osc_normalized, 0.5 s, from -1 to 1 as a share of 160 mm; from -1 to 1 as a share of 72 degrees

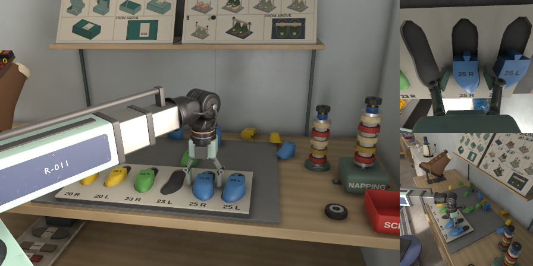R 635 -4 42, 0 0 -100, 60 -80 0, 72. Base. Camera 38 -641 532, 63 68 -37, 73 -68 -2

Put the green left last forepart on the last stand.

[0.215, 0.199, 0.180, 0.000, 0.000, 0.000, -0.50, 0.000, 0.000, 0.000]
